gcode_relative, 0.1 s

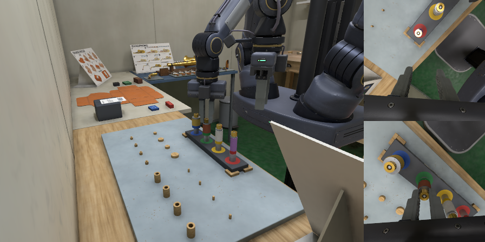R 404 -3 913, 0 0 -100, -73 68 0, 15. L 352 172 1006, 0 0 -100, -79 -61 0, 40. Base. Camera 756 577 1174, -39 -85 -37, -90 43 -3

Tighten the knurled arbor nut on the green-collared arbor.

T1 G91 G1 X-0.2 Y-0.4 Z0.4 A0.0 B0.0 C-3.6 S0.0
